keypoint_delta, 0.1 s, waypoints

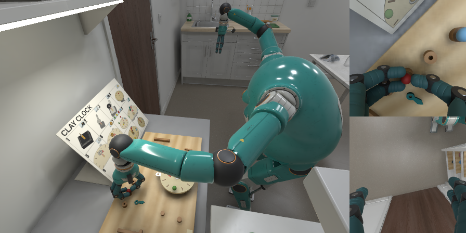R 312 382 1287, 0 100 0, -37 0 -93, 126, tips 0 -75 146, 12 74 147, -12 74 147. L -186 621 356, -7 100 -5, 83 9 55, 6, tips 0 13 129, 12 -11 131, -12 -11 131. Base. Camera 645, -2 61 80, 100 3 0

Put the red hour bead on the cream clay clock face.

R500500500 L500503500496500497504501502t500498499i500501500m500501499 B500500500
